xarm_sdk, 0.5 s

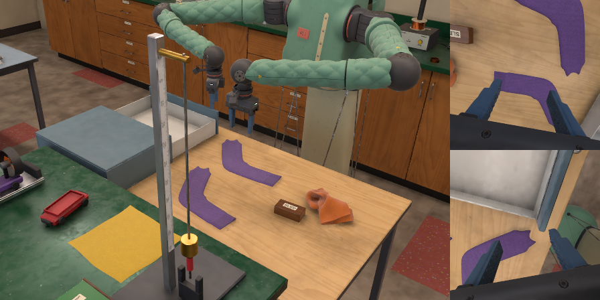R 535 -235 182, 0 0 -100, -87 -49 0, 69. L 759 90 263, 0 0 -100, 6 -100 0, 67. Base. Camera 1967 1014 1065, -66 -55 -51, -64 77 2
right.set_servo_cartesian([535.4, -234.6, 181.6, 179.8, 0.0, -60.5])
right.set_gripper_position(533)
left.set_servo_cartesian([758.7, 90.0, 263.2, -179.8, -0.2, 3.6])
left.set_gripper_position(518)
base.move(0.0, 0.0, 0.0)

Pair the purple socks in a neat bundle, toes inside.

right.set_servo_cartesian([524.4, -191.6, 131.7, 180.0, -0.1, -54.8])
right.set_gripper_position(428)
left.set_servo_cartesian([696.9, 130.0, 169.8, -179.9, -0.2, 5.2])
left.set_gripper_position(394)
base.move(-0.1, -0.1, 0.0)
